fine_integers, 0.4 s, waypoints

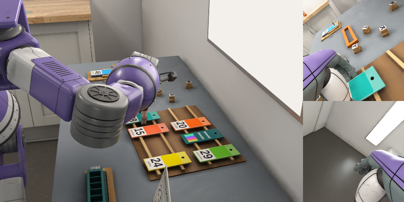R 355 -9 281, 0 0 -100, 100 0 0, 96, tips 15 -12 123, 21 106 124, 4 106 125, -13 107 122. L -50 507 20, 0 0 -100, 99 11 0, 46, tips 15 -16 124, 24 -78 126, 6 -78 126, -10 -40 63. Base. Camera 904 380 532, -89 15 -43, 18 98 -3
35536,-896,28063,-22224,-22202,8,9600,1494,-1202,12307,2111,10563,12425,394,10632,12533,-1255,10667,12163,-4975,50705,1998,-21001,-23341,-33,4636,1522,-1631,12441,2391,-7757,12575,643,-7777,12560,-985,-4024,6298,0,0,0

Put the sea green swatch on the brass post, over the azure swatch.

35531,-896,28069,-22225,-22202,7,9600,1492,-1200,12307,2113,10562,12425,393,10631,12533,-1256,10666,12164,-7486,50728,5645,-21046,-23290,-37,3152,1532,-2333,12349,2373,-7299,12509,643,-7268,12455,-985,-4026,5953,-14,-15,-1
